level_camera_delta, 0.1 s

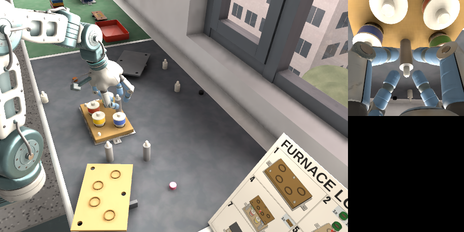R -156 582 769, 24 95 22, 11 -25 96, 38, tips 0 -29 157, 29 0 157, 0 29 158, -28 0 157. Base. Camera 667, 4 64 76, 100 -6 0

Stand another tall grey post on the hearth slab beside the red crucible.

R507472489499500501501t500500500i501500499m500501499r499500500 B500500500
